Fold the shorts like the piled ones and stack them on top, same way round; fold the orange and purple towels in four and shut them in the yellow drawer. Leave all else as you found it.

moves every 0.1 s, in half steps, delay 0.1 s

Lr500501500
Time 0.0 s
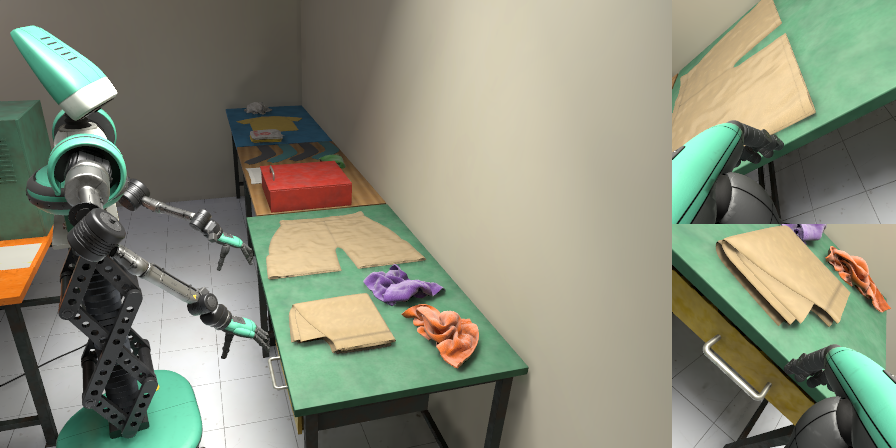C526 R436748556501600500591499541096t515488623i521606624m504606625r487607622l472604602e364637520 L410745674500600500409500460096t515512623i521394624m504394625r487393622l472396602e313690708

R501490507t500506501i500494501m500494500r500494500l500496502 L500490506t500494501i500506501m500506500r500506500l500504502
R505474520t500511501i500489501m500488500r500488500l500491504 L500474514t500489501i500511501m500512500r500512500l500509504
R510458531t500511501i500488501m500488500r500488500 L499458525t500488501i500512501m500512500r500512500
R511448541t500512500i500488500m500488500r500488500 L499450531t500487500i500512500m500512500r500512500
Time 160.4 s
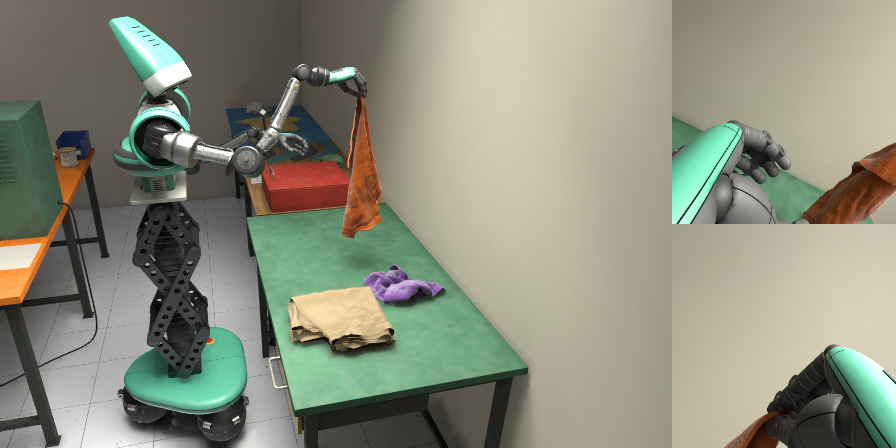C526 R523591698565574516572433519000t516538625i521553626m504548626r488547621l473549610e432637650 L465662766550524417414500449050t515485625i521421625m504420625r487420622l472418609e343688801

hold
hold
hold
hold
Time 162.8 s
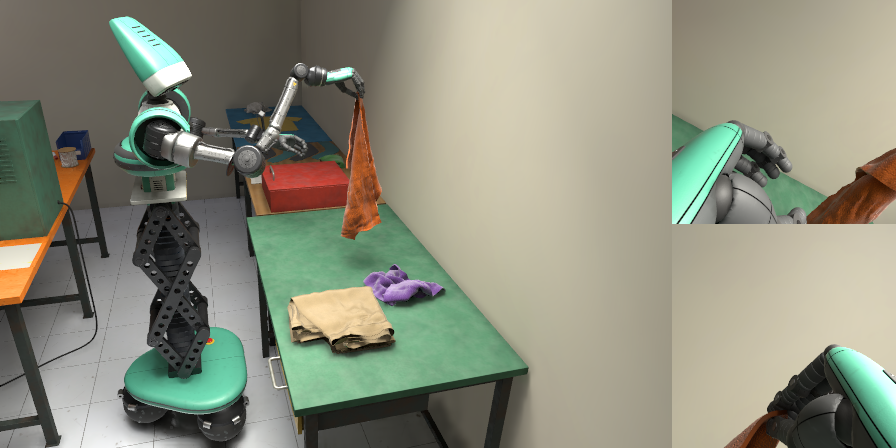C526 R520593702565575511574434512000t516538625i521553626m504548626r488547621l473549610e433638654 L464662764555523419417500444037t515477624i521426625m504424625r487425622l472422609e342665828

R475510535500522506500 L492506488497484497500m500501500
R475510535500522506500 L493506487499486496500t500505500i500499500
R476510533500522506500 L492506486499486496500
R476510533501522504500 L491506487497484497500
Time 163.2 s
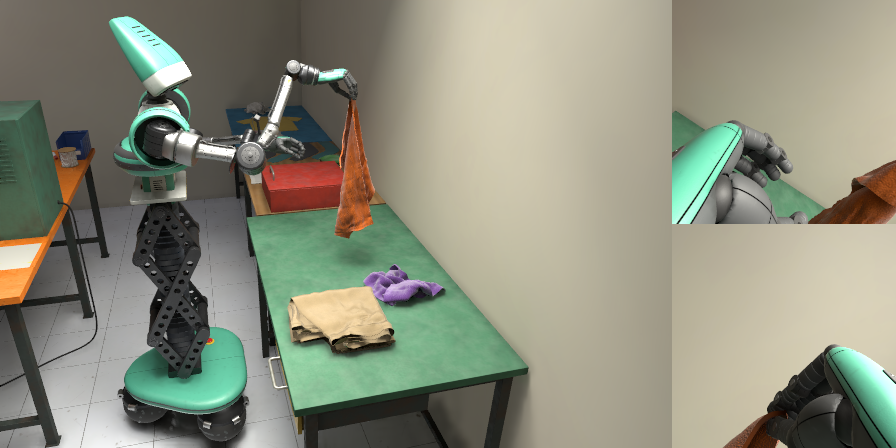C526 R515596709563578501578437499000t516538625i521552626m504548626r488547621l473549610e433636661 L462664762564520426424501435040t515480624i521426626m504425625r487425622l472423609e340675820

R478510535501520504500 L491506487497484497500
R476510536500520506500e502478531 L492506486497486497500
R475510535501522507500e502470526 L492506486497486497500
R476510533501522507500e500470530 L492506486497484497500
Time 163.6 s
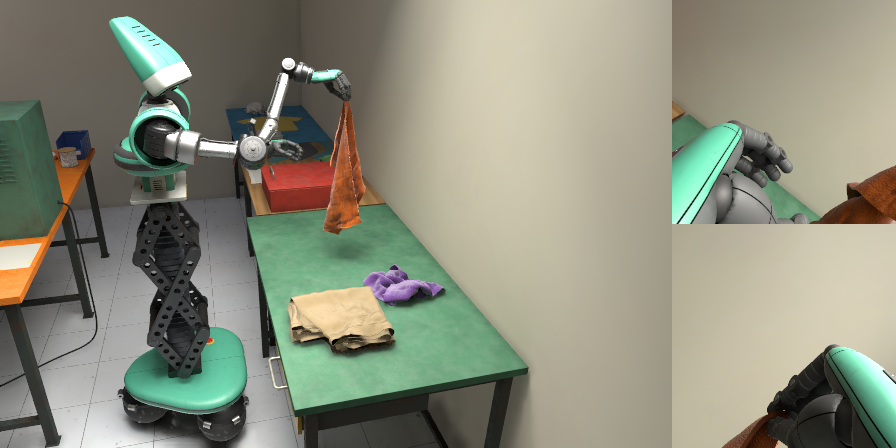C526 R510598716559580492579440486000t515538625i521552626m504548626r488547621l473549610e434633668 L461665760572517433432501427040t515481624i521426625m504425625r487425622l472423609e337684810

R476510533501522504500 L492506486497484497500
R476512533501522504500 L492506486499486499500
R476510533500522506500 L492506486499486499500
R478510535500520506500 L492506486497484497500
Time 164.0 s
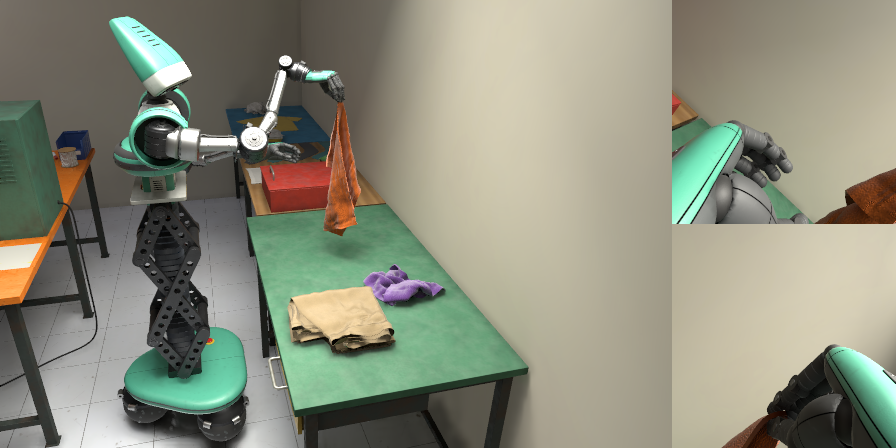C526 R504601723554582484578443472000t515538625i522552626m504548626r488547621l473549610e433628677 L460666757580515442441501419040t515481624i521426625m504425625r487425622l472423609e335690799

R478510535500520506500 L491508487497484497500
R478512532501522507500e487472545 L492506486497486497500
R476510533503522506500e487464539 L492506486497486497500e492514453
R478510535501522504500e483466541 L493506487497484497500e494510459
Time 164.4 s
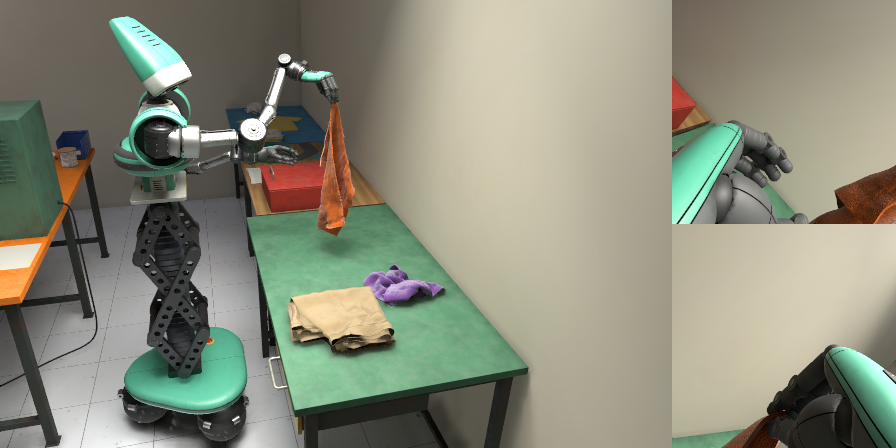C526 R499603730547585476575447460000t515538625i522552626m504548626r488547621l473549610e430623687 L458668755586512451450501413040t515481624i521426625m504425625r487425622l472423609e332694787

R479508533501520504500e473488561 L493506487497484497500e495508466
R484506526501516504500e468506563 L495504489499488499500
R487510518501512504500e474508549 L496504493499492499500
R493504510 L497500494
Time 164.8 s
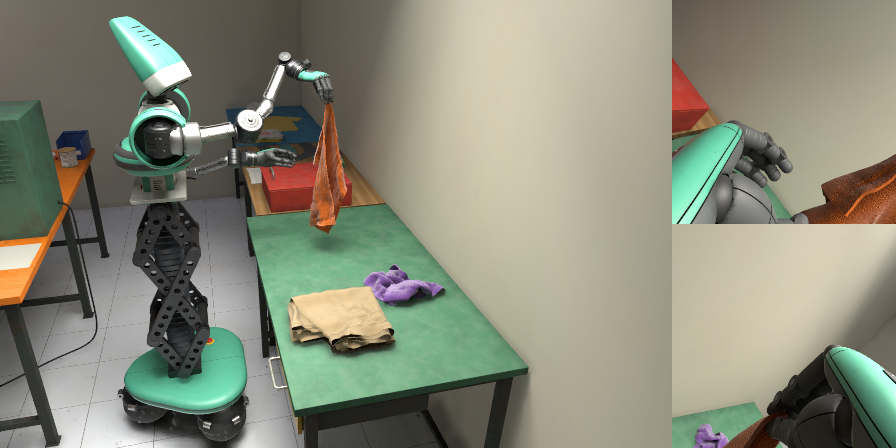C526 R495606736541587471570450450000t515538625i522552626m504548626r488547621l473549610e424622698 L457669753591511460459500409040t515481624i521426625m504425625r487425622l472423609e331695781

hold
hold
L500500500
hold
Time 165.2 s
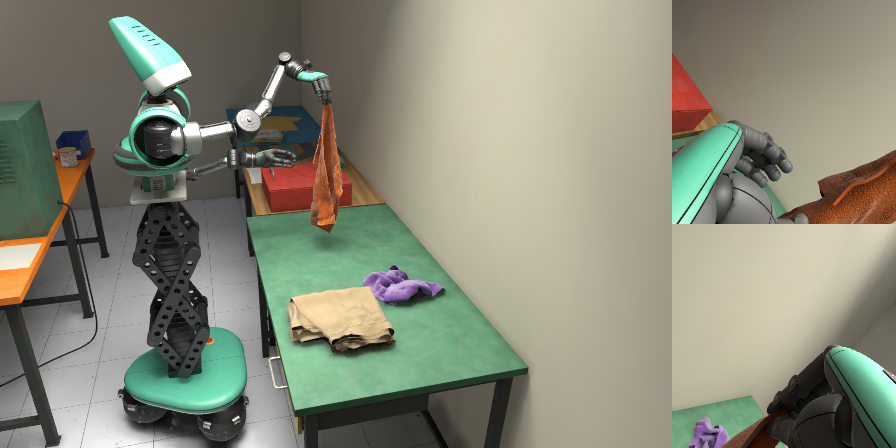C526 R494606737540587471570450448000t515538625i522552626m504548626r488547621l473549610e424622699 L457669752591510460460500408040t515481624i521426625m504425625r487425622l472423609e331695780

hold
hold
hold
hold
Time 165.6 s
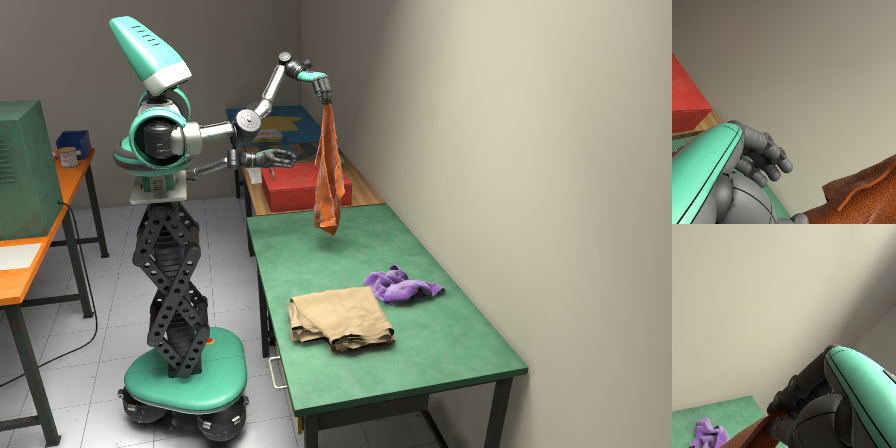C526 R494606737540587471570450448000t515538625i522552626m504548626r488547621l473549610e424622699 L457669752591510460460500408040t515481624i521426625m504425625r487425622l472423609e331695780

hold
hold
hold
hold
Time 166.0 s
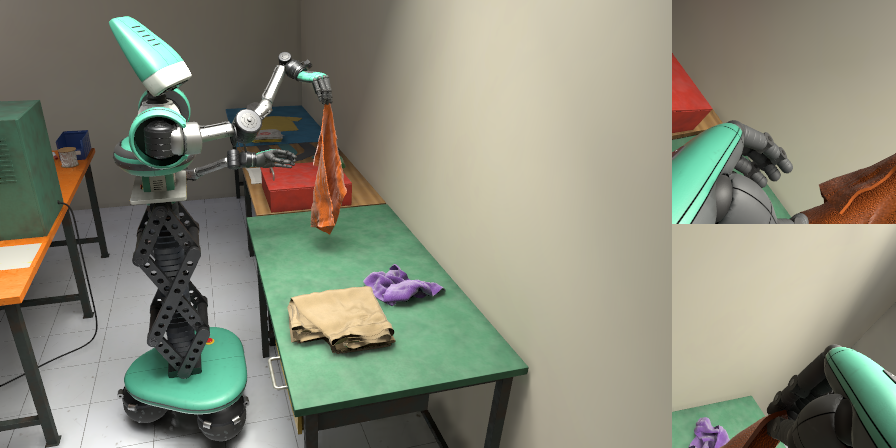C526 R494606737540587471570450448000t515538625i522552626m504548626r488547621l473549610e424622699 L457669752591510460460500408040t515481624i521426625m504425625r487425622l472423609e331695780

hold
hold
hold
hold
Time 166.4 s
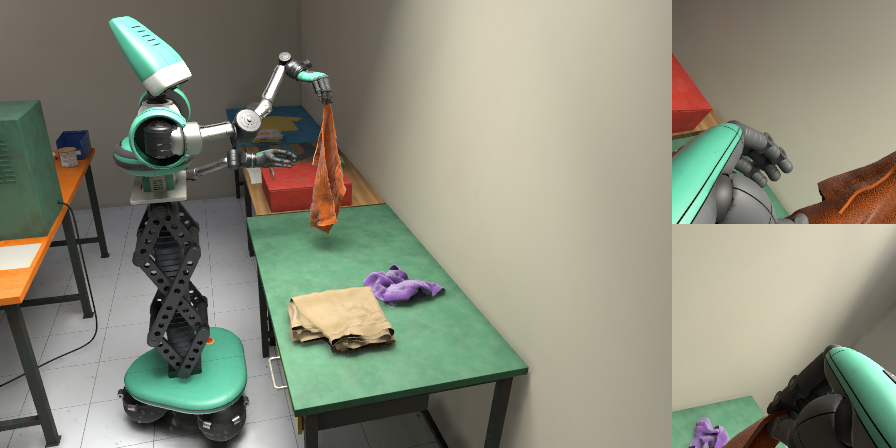C526 R494606737540587471570450448000t515538625i522552626m504548626r488547621l473549610e424622699 L457669752591510460460500408040t515481624i521426625m504425625r487425622l472423609e331695780

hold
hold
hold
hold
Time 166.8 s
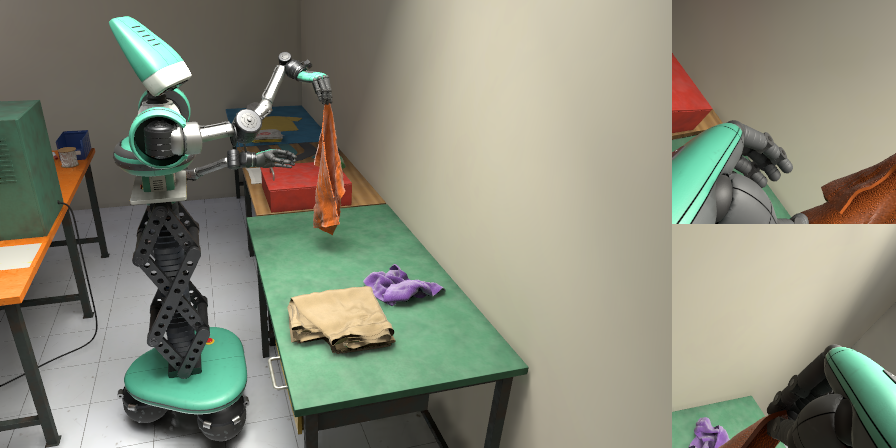C526 R494606737540587471570450448000t515538625i522552626m504548626r488547621l473549610e424622699 L457669752591510460460500408040t515481624i521426625m504425625r487425622l472423609e331695780

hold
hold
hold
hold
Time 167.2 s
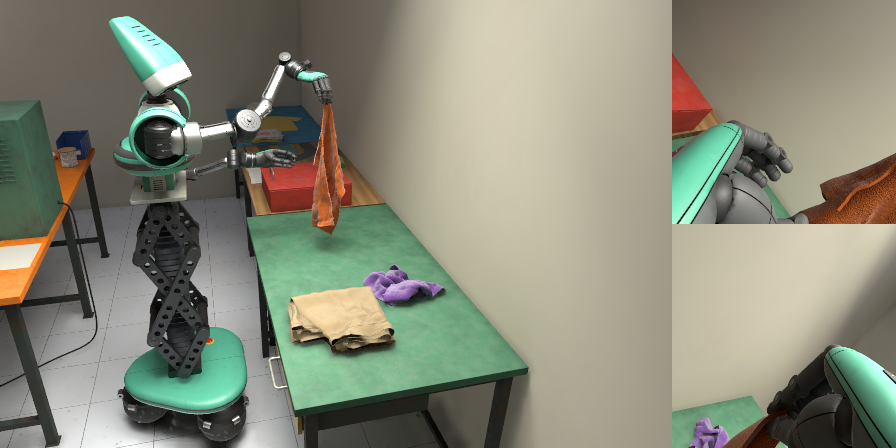C526 R494606737540587471570450448000t515538625i522552626m504548626r488547621l473549610e424622699 L457669752591510460460500408040t515481624i521426625m504425625r487425622l472423609e331695780

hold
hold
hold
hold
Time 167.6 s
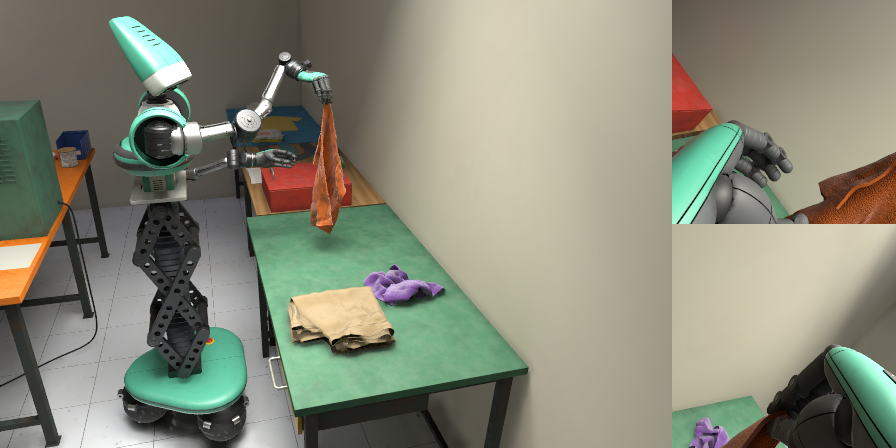C526 R494606737540587471570450448000t515538625i522552626m504548626r488547621l473549610e424622699 L457669752591510460460500408040t515481624i521426625m504425625r487425622l472423609e331695780

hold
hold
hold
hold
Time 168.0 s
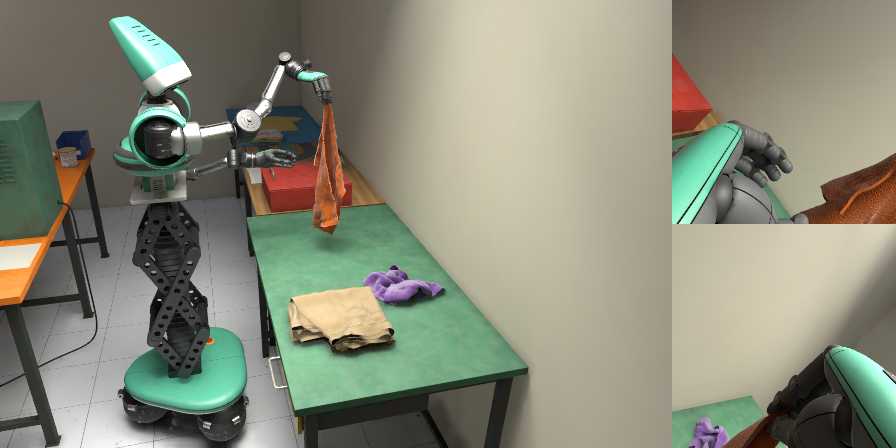C526 R494606737540587471570450448000t515538625i522552626m504548626r488547621l473549610e424622699 L457669752591510460460500408040t515481624i521426625m504425625r487425622l472423609e331695780

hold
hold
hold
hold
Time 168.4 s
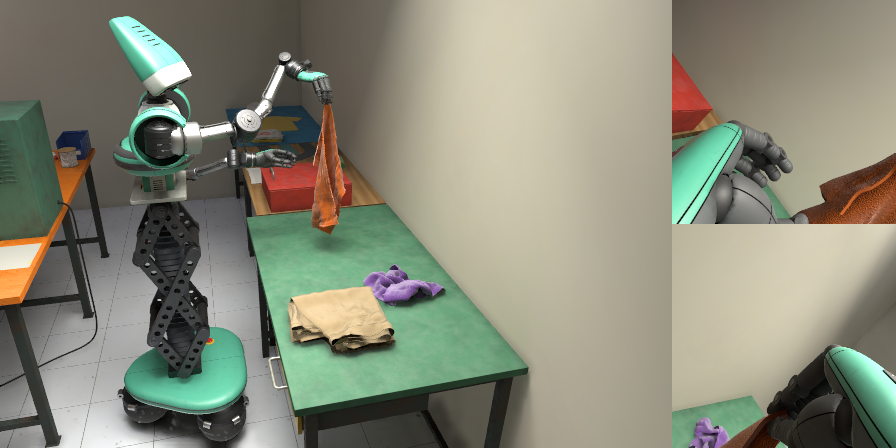C526 R494606737540587471570450448000t515538625i522552626m504548626r488547621l473549610e424622699 L457669752591510460460500408040t515481624i521426625m504425625r487425622l472423609e331695780

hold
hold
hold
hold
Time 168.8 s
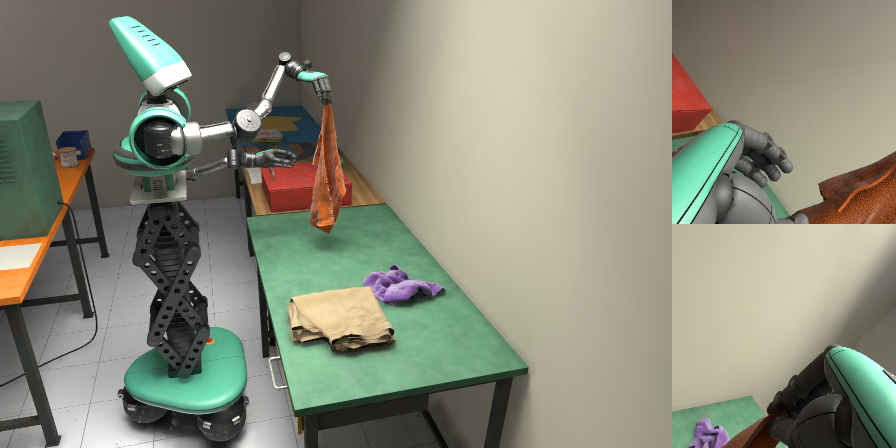C526 R494606737540587471570450448000t515538625i522552626m504548626r488547621l473549610e424622699 L457669752591510460460500408040t515481624i521426625m504425625r487425622l472423609e331695780

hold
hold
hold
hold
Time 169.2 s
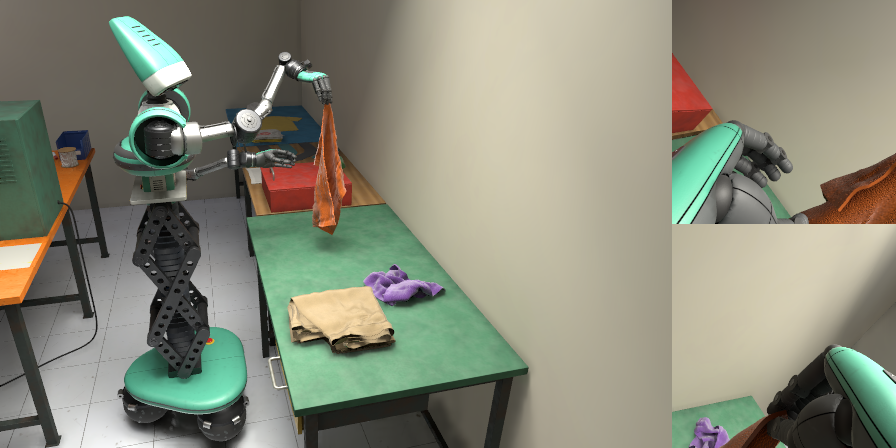C526 R494606737540587471570450448000t515538625i522552626m504548626r488547621l473549610e424622699 L457669752591510460460500408040t515481624i521426625m504425625r487425622l472423609e331695780

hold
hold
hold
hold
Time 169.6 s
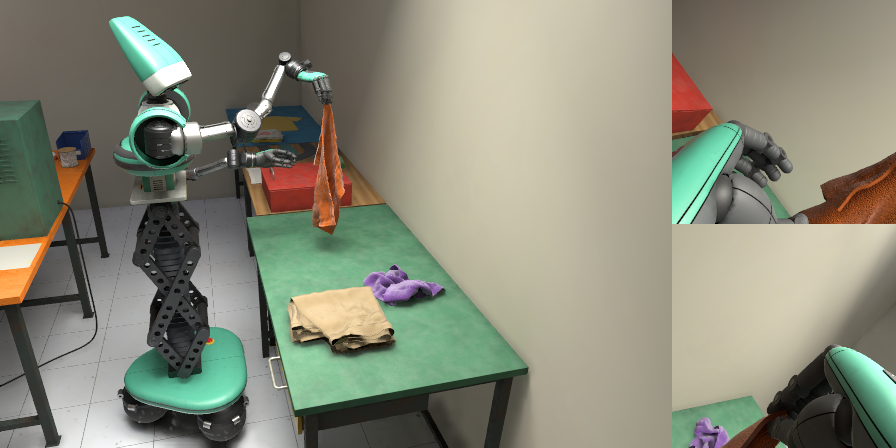C526 R494606737540587471570450448000t515538625i522552626m504548626r488547621l473549610e424622699 L457669752591510460460500408040t515481624i521426625m504425625r487425622l472423609e331695780

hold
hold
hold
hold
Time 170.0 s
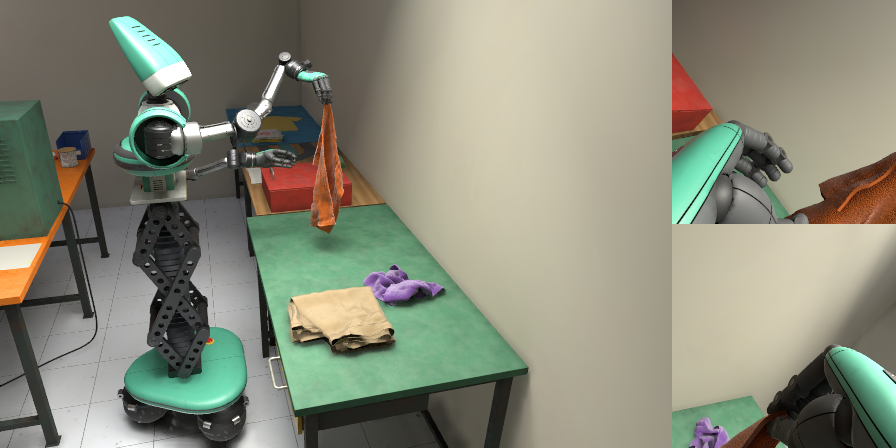C526 R494606737540587471570450448000t515538625i522552626m504548626r488547621l473549610e424622699 L457669752591510460460500408040t515481624i521426625m504425625r487425622l472423609e331695780

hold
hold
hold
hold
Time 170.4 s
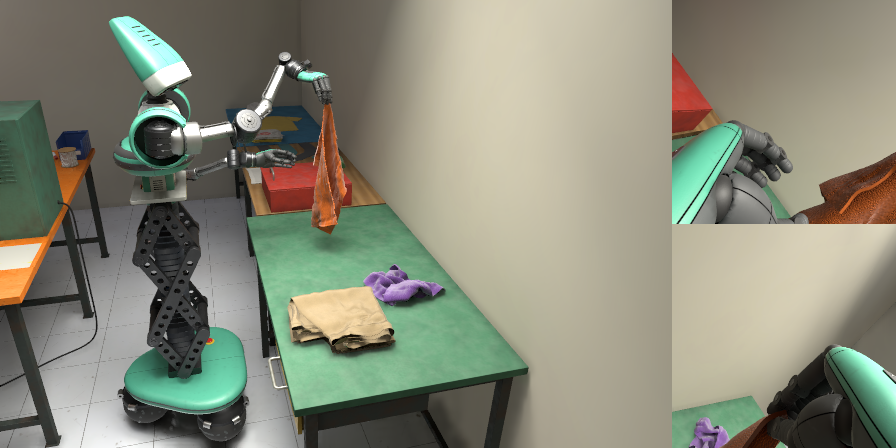C526 R494606737540587471570450448000t515538625i522552626m504548626r488547621l473549610e424622699 L457669752591510460460500408040t515481624i521426625m504425625r487425622l472423609e331695780

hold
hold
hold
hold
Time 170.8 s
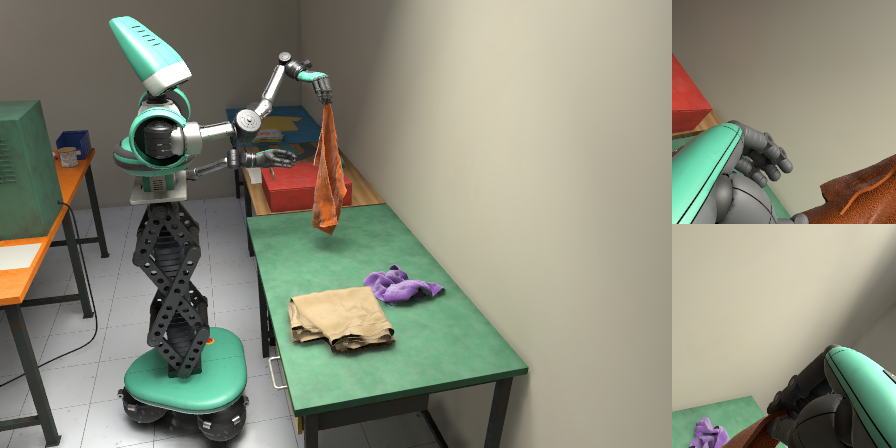C526 R494606737540587471570450448000t515538625i522552626m504548626r488547621l473549610e424622699 L457669752591510460460500408040t515481624i521426625m504425625r487425622l472423609e331695780

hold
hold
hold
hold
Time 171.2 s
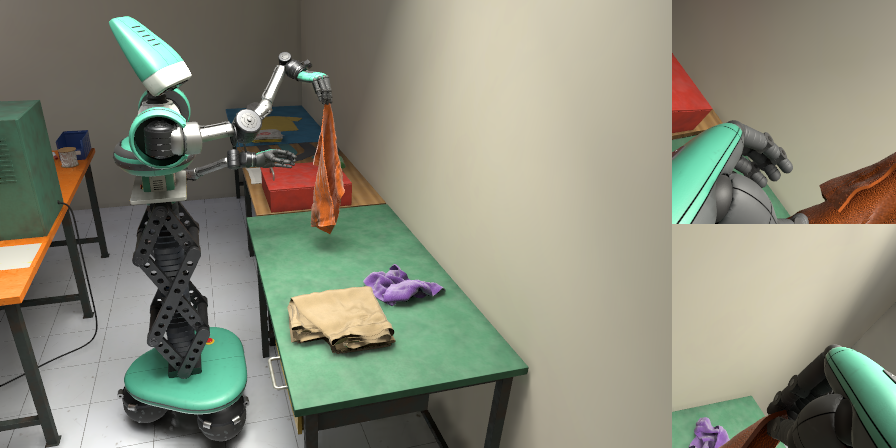C526 R494606737540587471570450448000t515538625i522552626m504548626r488547621l473549610e424622699 L457669752591510460460500408040t515481624i521426625m504425625r487425622l472423609e331695780

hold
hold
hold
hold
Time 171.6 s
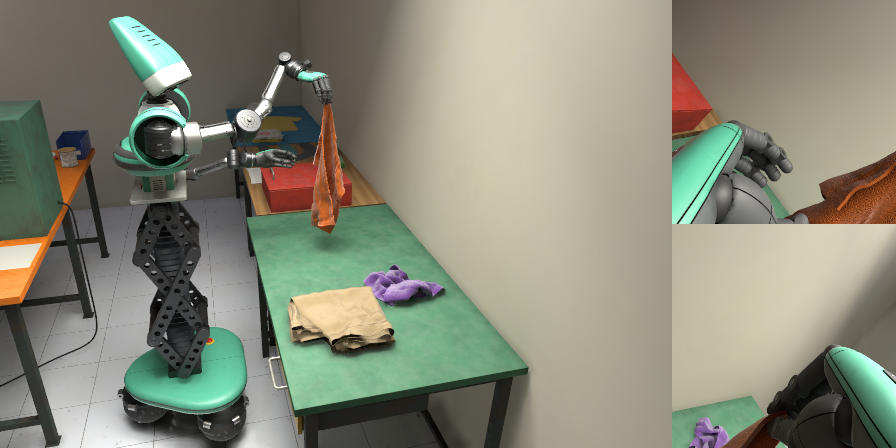C526 R494606737540587471570450448000t515538625i522552626m504548626r488547621l473549610e424622699 L457669752591510460460500408040t515481624i521426625m504425625r487425622l472423609e331695780

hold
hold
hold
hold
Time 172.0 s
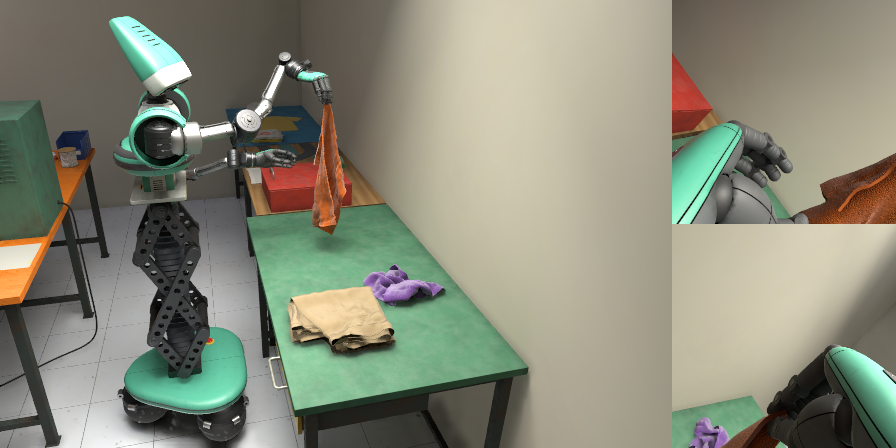C526 R494606737540587471570450448000t515538625i522552626m504548626r488547621l473549610e424622699 L457669752591510460460500408040t515481624i521426625m504425625r487425622l472423609e331695780

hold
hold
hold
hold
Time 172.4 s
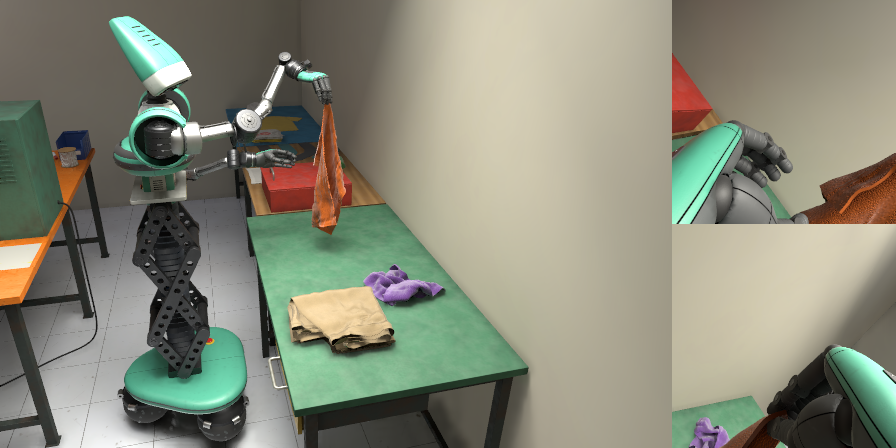C526 R494606737540587471570450448000t515538625i522552626m504548626r488547621l473549610e424622699 L457669752591510460460500408040t515481624i521426625m504425625r487425622l472423609e331695780

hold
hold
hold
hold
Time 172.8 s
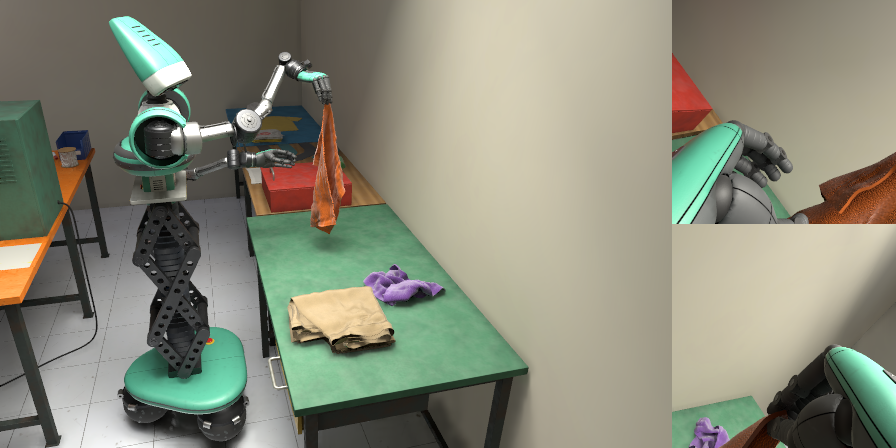C526 R494606737540587471570450448000t515538625i522552626m504548626r488547621l473549610e424622699 L457669752591510460460500408040t515481624i521426625m504425625r487425622l472423609e331695780

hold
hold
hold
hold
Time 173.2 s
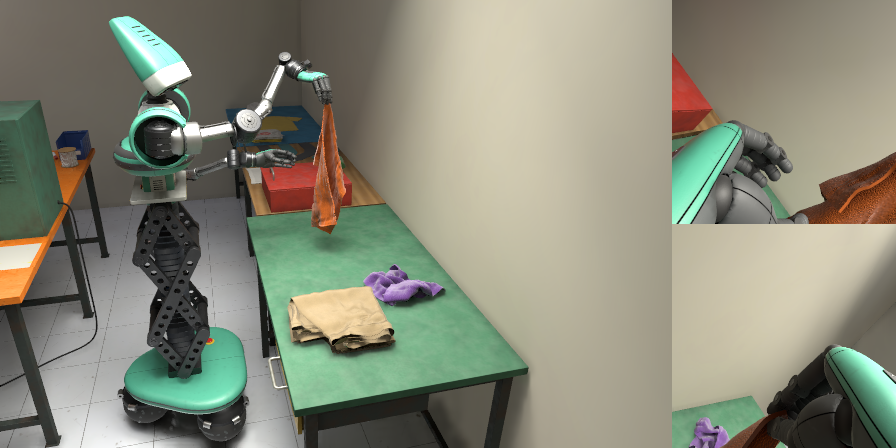C526 R494606737540587471570450448000t515538625i522552626m504548626r488547621l473549610e424622699 L457669752591510460460500408040t515481624i521426625m504425625r487425622l472423609e331695780

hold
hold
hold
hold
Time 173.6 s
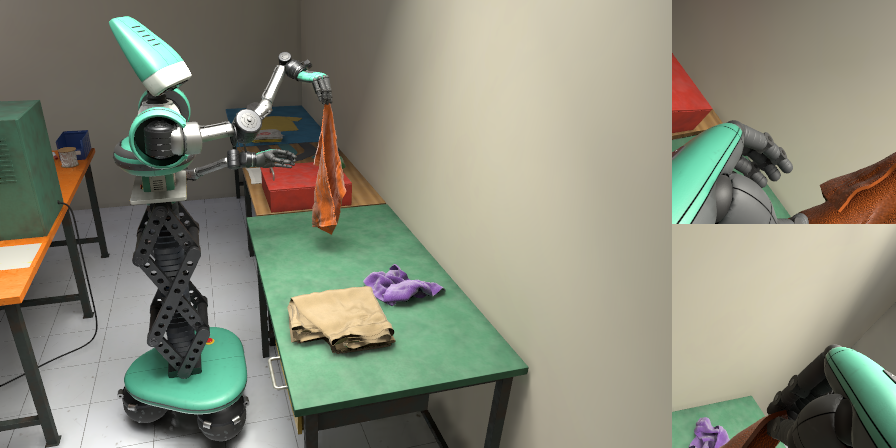C526 R494606737540587471570450448000t515538625i522552626m504548626r488547621l473549610e424622699 L457669752591510460460500408040t515481624i521426625m504425625r487425622l472423609e331695780

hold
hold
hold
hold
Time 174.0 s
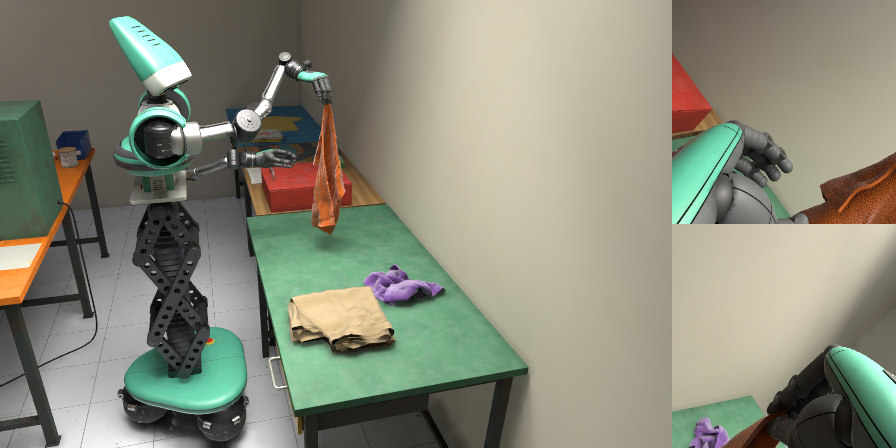C526 R494606737540587471570450448000t515538625i522552626m504548626r488547621l473549610e424622699 L457669752591510460460500408040t515481624i521426625m504425625r487425622l472423609e331695780

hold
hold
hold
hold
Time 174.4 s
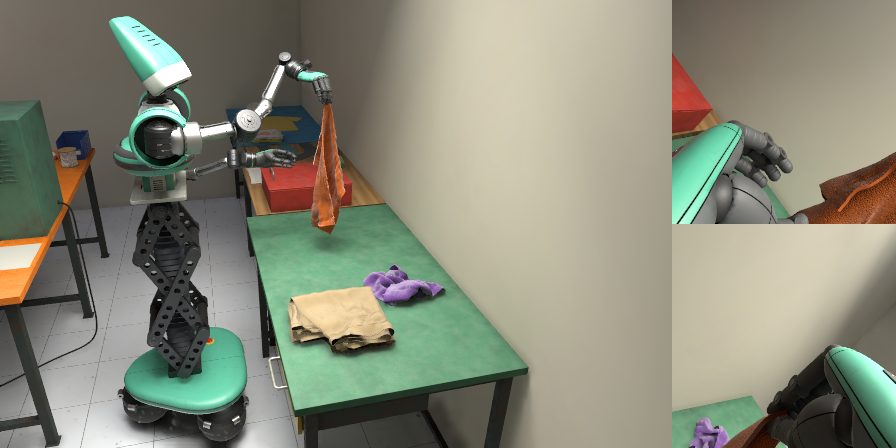C526 R494606737540587471570450448000t515538625i522552626m504548626r488547621l473549610e424622699 L457669752591510460460500408040t515481624i521426625m504425625r487425622l472423609e331695780

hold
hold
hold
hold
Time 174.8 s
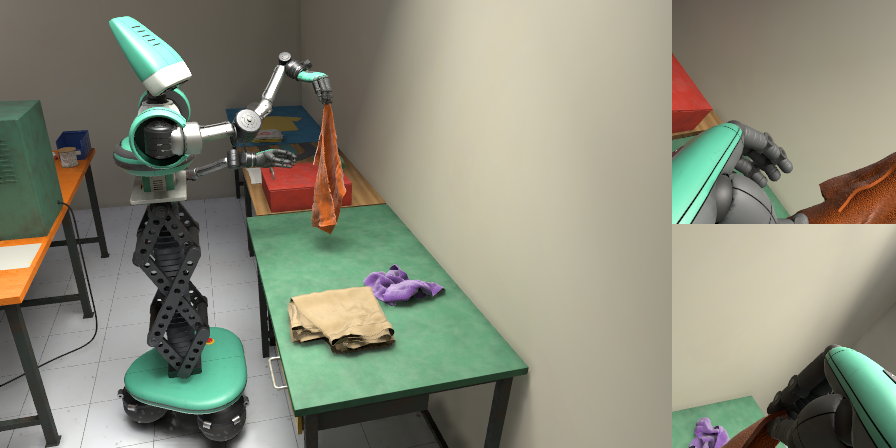C526 R494606737540587471570450448000t515538625i522552626m504548626r488547621l473549610e424622699 L457669752591510460460500408040t515481624i521426625m504425625r487425622l472423609e331695780

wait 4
L509498495500494500500t500498500i500503500m500502500r500504500l500502500e516504491
L516496488501488501500t500495500i500505500m500505500r500506500l500504500e532504481
L523494481501482504500i500505500l500504500e547504475
L529492478500480506500t500496500i500504500m500504500l500504500e559500475
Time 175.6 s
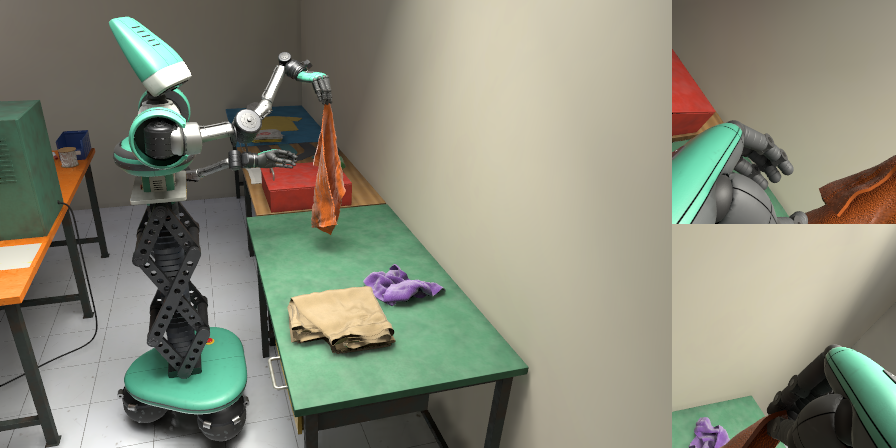C526 R494606737540587471570450448000t515538625i522552626m504548626r488547621l473549610e424622699 L460668751594511468468500405033t515477624i521430625m504429625r487430622l472426609e337696777

L532494476500478506500t500497500m500501500e566496474
L532492476501478504500t501488497i500507498m500503499e566492474
L530492477501478504500t500499500i500501500m500501500e566488471
L530492477501478504500t500494499i500504500m500503500e562488464
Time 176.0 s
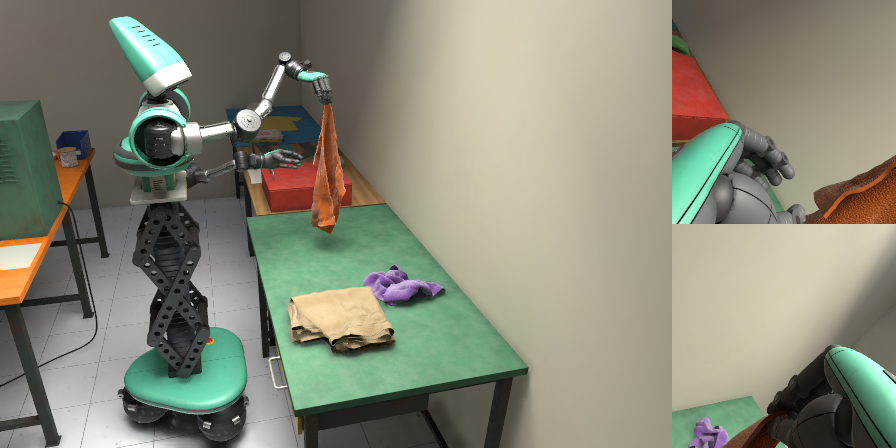C526 R494606737540587471570450448000t515538625i522552626m504548626r488547621l473549610e424622699 L467667746598515484484499401021t516469623i521435624m504432625r487431622l472429609e351694771

L529492475501478504500t499506502i500497501m500500501e561484462
L531492474501478504500e563478468
L532492476500478506500i500497500m500499500e567470472
L532492478500480506500t500502500e564468475
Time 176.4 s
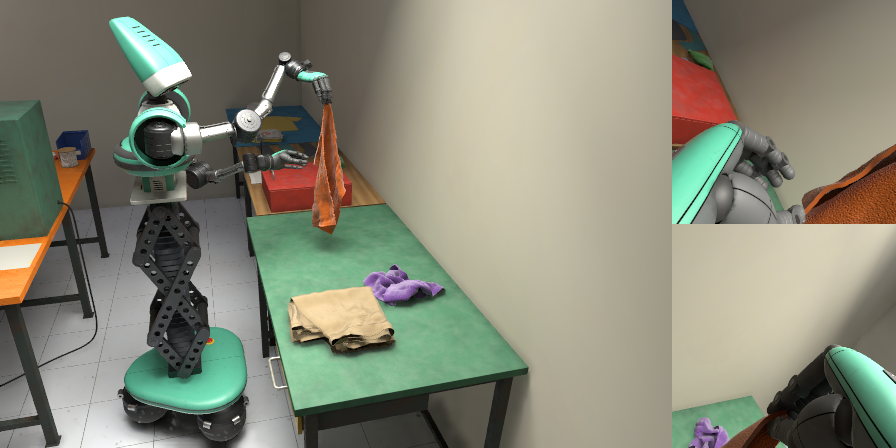C526 R494606737540587471570450448000t515538625i522552626m504548626r488547621l473549610e424622699 L475666741598519502502500400027t515475625i521432625m504432625r487431622l472429609e365690764

L525494482500484503500e550472480
L516496488500488503500e533478485
hold
hold
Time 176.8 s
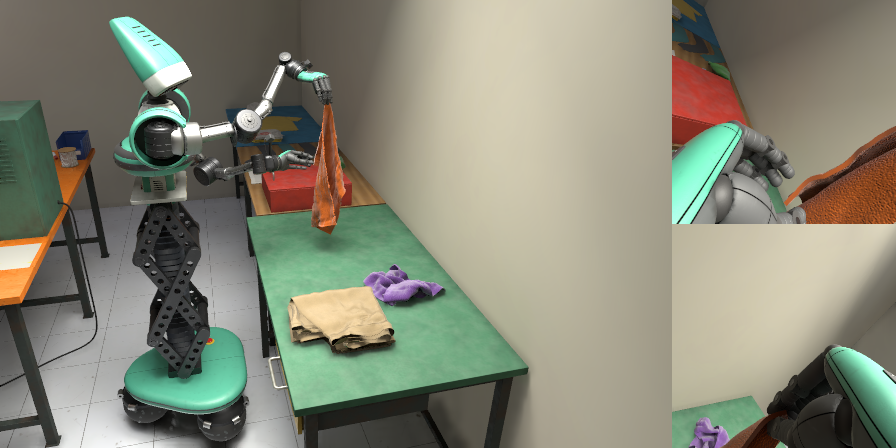C526 R495606737540587471570450448000t515538625i522552626m504548626r488547621l473549610e424622699 L478665739598520509509500400028t515475624i521432625m504432625r487431622l472429609e373685760

hold
L500498500
hold
L503500500
L511500503e511494506
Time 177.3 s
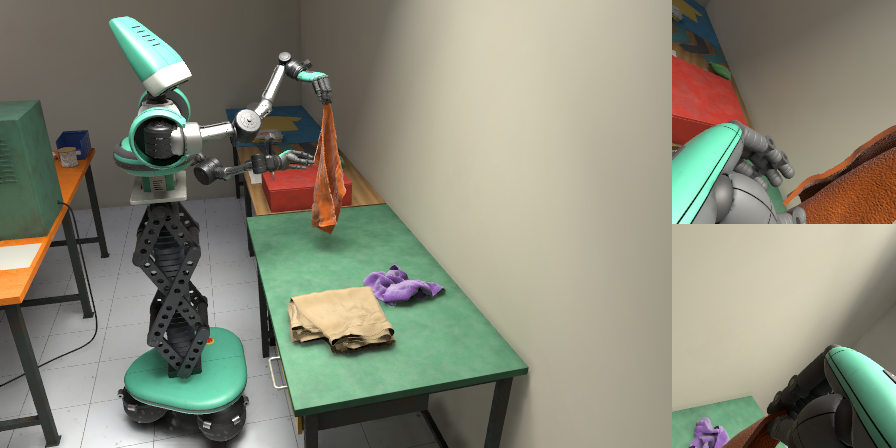C526 R494606737540587471570450448000t515538625i522552626m504548626r488547621l473549610e424622699 L478665739598520509509500400028t515475624i521432625m504432625r487431622l472429609e373685760

L520500506e519490512
L524502508e522488512
L524502508e519488512
L514500506
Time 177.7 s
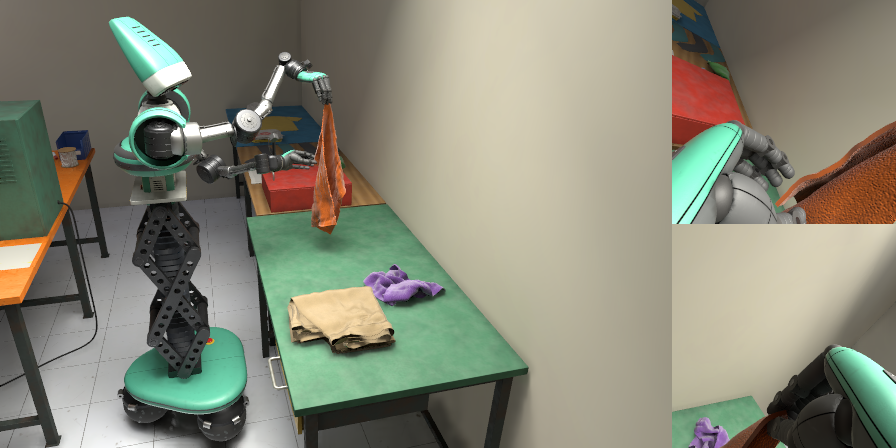C526 R494606737540587471570450448000t515538625i522552626m504548626r488547621l473549610e424622699 L482665740598520509509500400028t515475624i521432625m504432625r487431622l472429609e378682763

hold
hold
hold
L500500500
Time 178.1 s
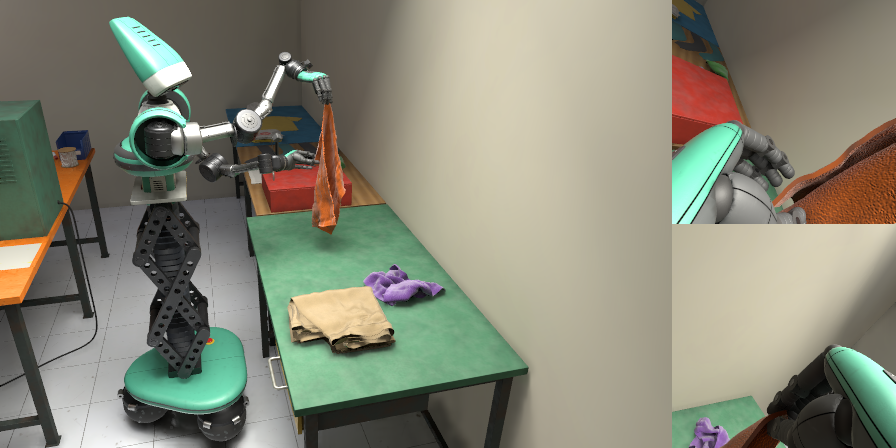C526 R494606737540587471570450448000t515538625i522552626m504548626r488547621l473549610e424622699 L483665741598520509509500400028t515475624i521432625m504432625r487431622l472429609e378682763

hold
hold
hold
hold
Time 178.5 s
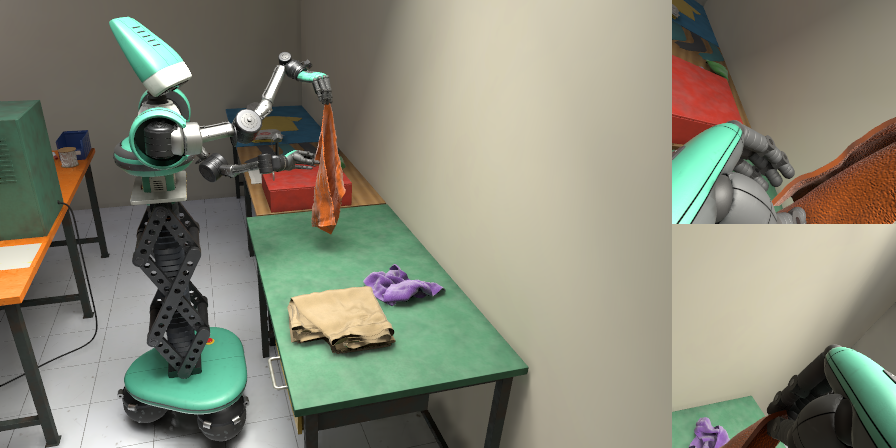C526 R494606737540587471570450448000t515538625i522552626m504548626r488547621l473549610e424622699 L483666741598520509509500400028t515475624i521432625m504432625r487431622l472429609e378682763

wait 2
Lt500497500i500502500m500502500r500504500l500503500
Lt500495500i500504500m500505500r500506500l500505500
L501500501t500495500i500504500r500506500l501506500e507494510
Lt500495500i500505500m500505500r500506499l501506500e508494512
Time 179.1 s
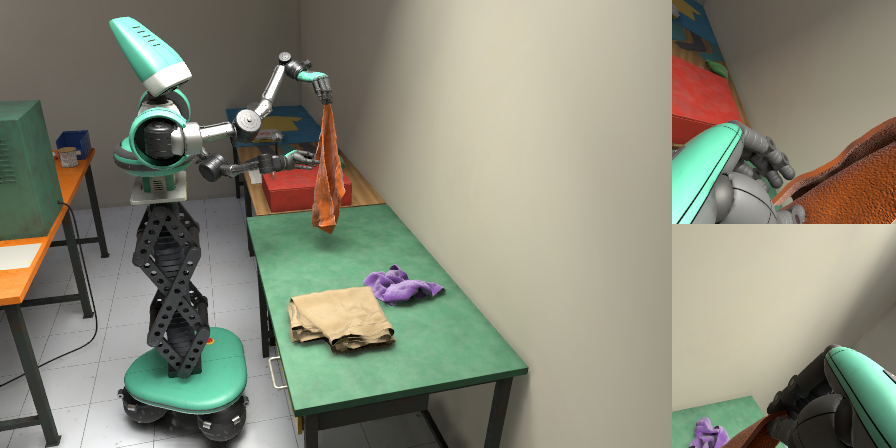C526 R494606737540587471570450448000t515538625i522552626m504548626r488547621l473549610e424622699 L483666741598520509509500400020t515471624i521435625m504436625r487436622l472433610e378682764

Lt500496500i500505500m500505500r500506499l500506500
Lt500496500i500505500m500505500r500506500l500506500
Lt500496500i500505500m500505500r500505500l500506500
Lt500496500i500505500m500505500r500505500l500506500
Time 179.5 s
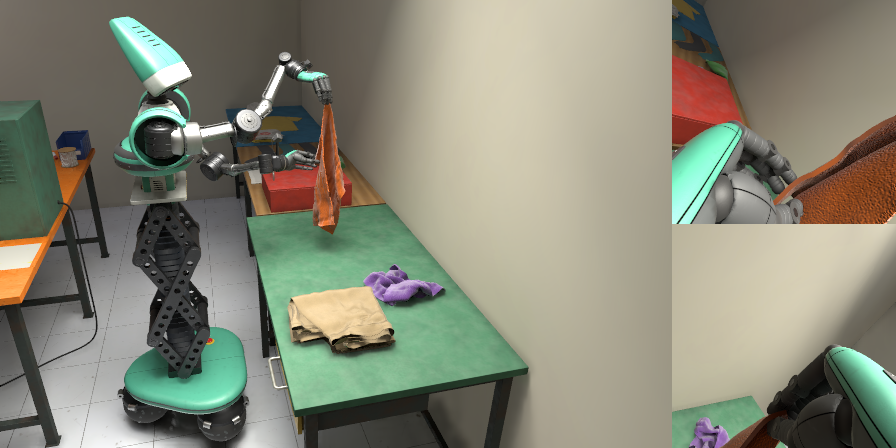C526 R494606737540587471570450448000t515538625i522552626m504548626r488547621l473549610e424622699 L483666741598520509509500400008t515466624i521442625m504442625r487444622l472442610e379681764

Lt500495500i500505500m500505500r500505500l500506500
Lt500495500i500505500m500505500r500505500l500506500
Lt500495500i500505500m500505500r500505500l500506500
Lt500495500i500506500m500505500r500505500l500505500
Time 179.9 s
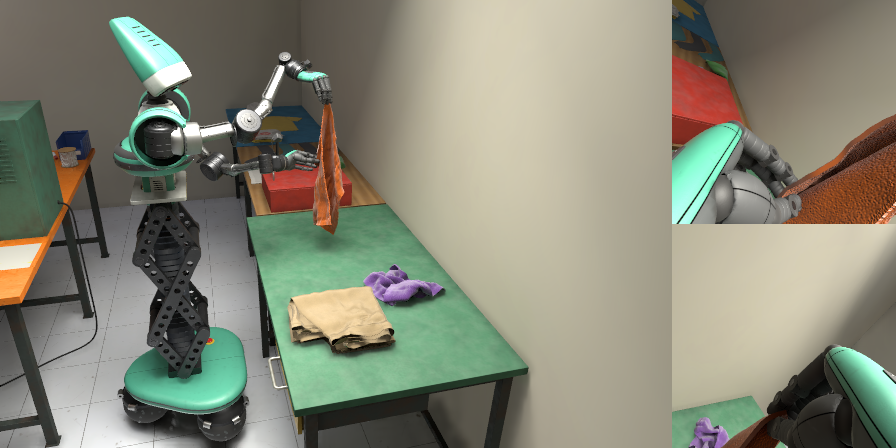C526 R494606737540587471570450448000t515538625i522552626m504548626r488547621l473549610e424622699 L483666741598520509509500400001t515462625i521446626m504447626r487449622l472448610e379681764

Lt500493500i500507499m500506500r500504500
Lt500491499i500507498
Lt500488496i499508497m500503498
Lt502474489i498516493m501508495
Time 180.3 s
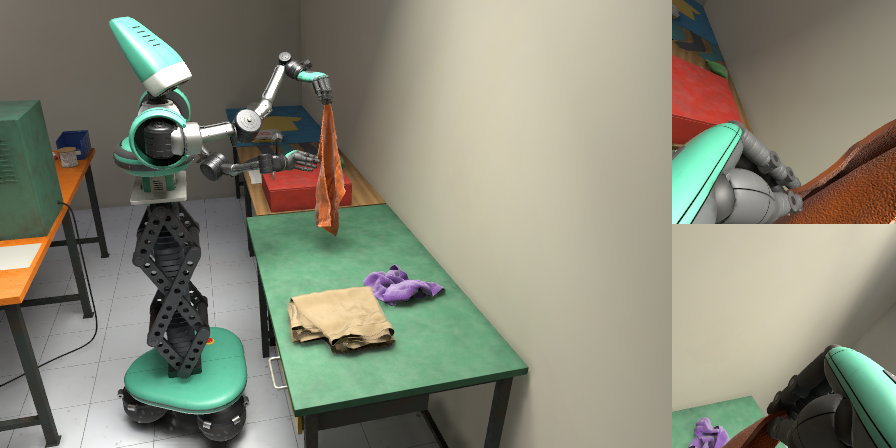C526 R494606737540587471570450448000t515538625i522552626m504548626r488547621l473549610e424622699 L483666741598520509509500400000t516462626i522447626m503450627r487453622l472451610e379681764

Lt504462481i497523490m501511494
Lt504459478i497525488m502512493
Lm502511494
hold
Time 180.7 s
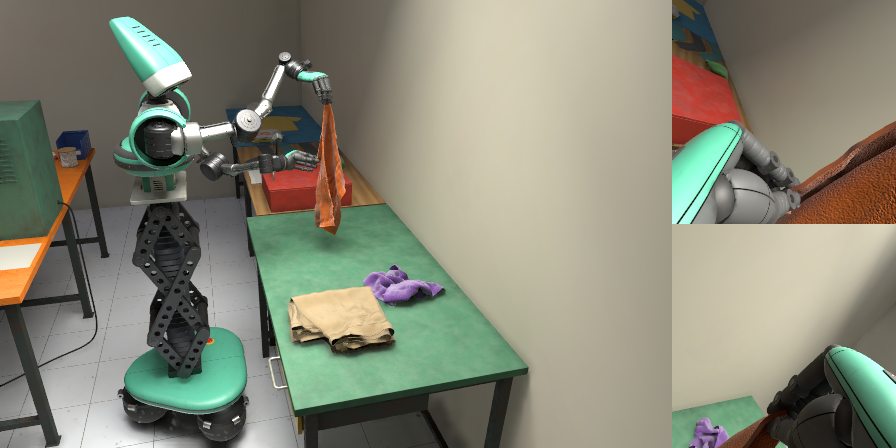C526 R494606737540587471570450448000t515538625i522552626m504548626r488547621l473549610e424622699 L483666741598520509509500400000t515459625i521448626m503452625r487453622l472451610e379681764

L501498501e507494510
Le512490516
L500500503
L500502503e508494512
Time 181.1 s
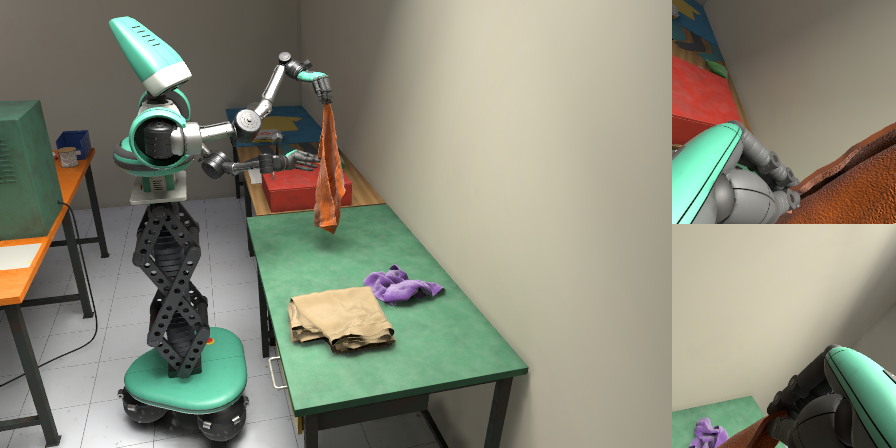C526 R494606737540587471570450448000t515538625i522552626m504548626r488547621l473549610e424622699 L484666741598520509509500400000t515459625i521448626m507452626r487453622l472451610e380680767

L501500501e509492513
Le508494509
hold
hold
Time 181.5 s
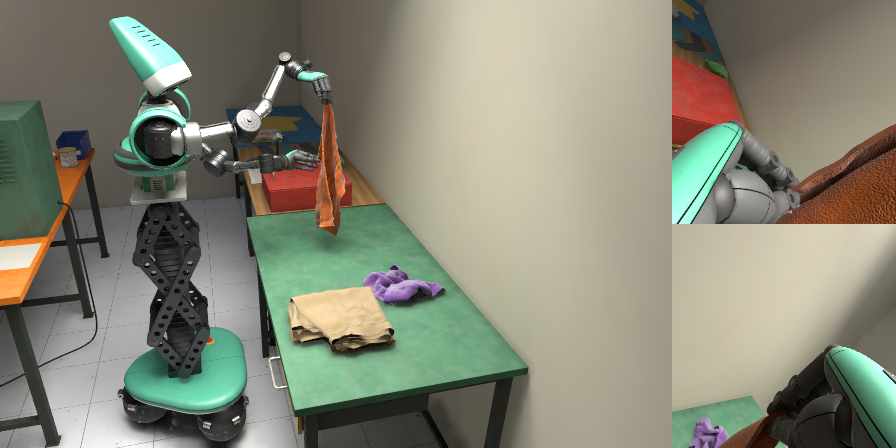C526 R494606737540587471570450448000t515538625i522552626m504548626r488547621l473549610e424622699 L484666742598520509509500400000t515459625i521448626m507452626r487453622l472451610e382679768

hold
hold
hold
hold
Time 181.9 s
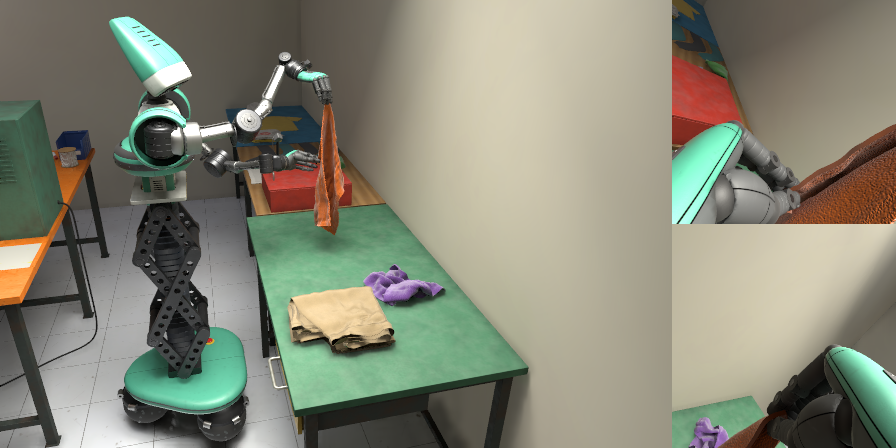C526 R494606737540587471570450448000t515538625i522552626m504548626r488547621l473549610e424622699 L484666742598520509509500400000t515459625i521448626m507452626r487453622l472451610e382679768

hold
hold
hold
hold
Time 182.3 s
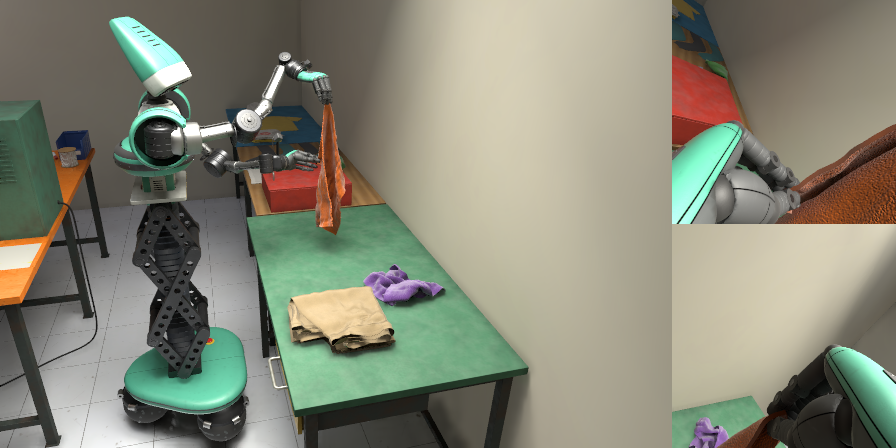C526 R494606737540587471570450448000t515538625i522552626m504548626r488547621l473549610e424622699 L484666742598520509509500400000t515459625i521448626m507452626r487453622l472451610e382679768

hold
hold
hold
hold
